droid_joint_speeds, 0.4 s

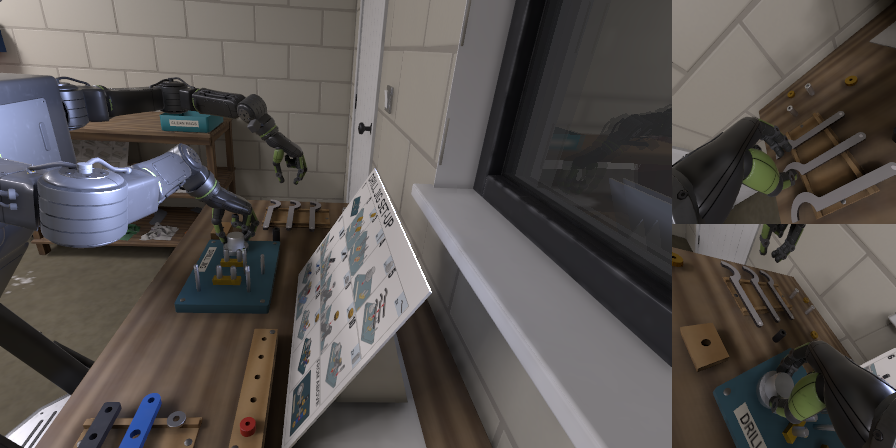R joints 83 13 -95 103 -133 69 -112, 457 85 57, 1 -1 -100, 87 50 0, 34, tips 15 22 124, 24 70 125, 6 72 126, -10 43 56, -22 42 51. L joints 89 63 -90 94 68 -59 38, 571 344 119, 0 0 -100, -100 -1 0, 26, tips 15 -26 124, 24 -67 126, 6 -68 126, -10 -40 66, -21 -39 60. Torso joints 423. Base. Camera 638 -717 478, 7 90 -43, 100 -5 6

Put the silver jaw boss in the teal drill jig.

[0.06, 0.02, 0.04, 0.04, 0.07, 0.04, -0.02, 0.49, -0.001, -0.025, 0.002, 0.001, 0.025, 0.002, 0.000, 0.021, 0.002, 0.000, -0.004, 0.008, 0.001, -0.005, 0.007, -0.20, -0.51, -0.02, -0.80, -0.05, 0.24, -0.29, 0.73, 0.000, 0.000, 0.000, 0.000, 0.000, 0.000, 0.000, 0.000, 0.000, 0.000, 0.000, 0.000, 0.000, 0.000, 0.000, 0.000, 0.000, 0.000, 0.000]
